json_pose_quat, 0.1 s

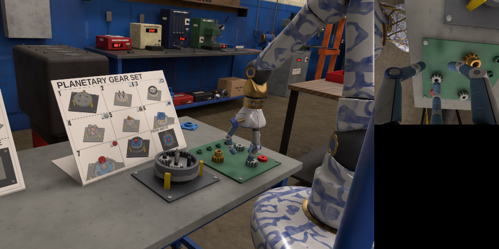R 386 18 65, 0 1 -100, 99 -17 -1, 51, tips 0 -34 147, 29 17 146, -29 17 147. Base. Camera -279 599 444, 83 -46 -33, -46 -89 7
{"arm": {"position": [0.386, 0.018, 0.065], "rotation": [0.007, -0.764, -0.645, -0.003], "gripper": 0.051, "thumb": [0.000, -0.034, 0.147], "index": [0.029, 0.017, 0.146], "middle": [-0.029, 0.017, 0.147]}, "base": [0.000, 0.000, 0.000]}

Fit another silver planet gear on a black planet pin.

{"arm": {"position": [0.401, -0.023, 0.050], "rotation": [0.001, -0.759, -0.652, -0.001], "gripper": 0.052, "index": [0.029, 0.016, 0.146]}}
